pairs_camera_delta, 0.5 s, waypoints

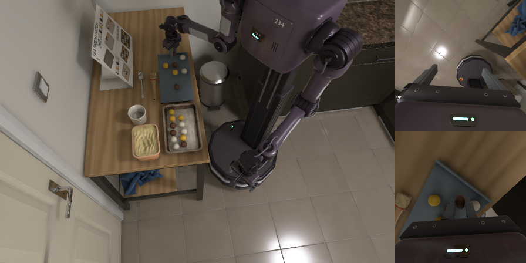R -146 -478 1590, 0 49 87, 66 -65 37, 21. L 194 213 1146, 0 49 87, -68 -64 36, 110. Base. Camera 2014, 1 -49 -87

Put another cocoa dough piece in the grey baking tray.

R: position x=+1 y=+13 z=-20 rotation rx=+2.0 ry=+1.6 rz=-0.6 grip=-1 | L: position x=+0 y=+0 z=+0 | base forward=+0 left=+0 turn_left=+0.0
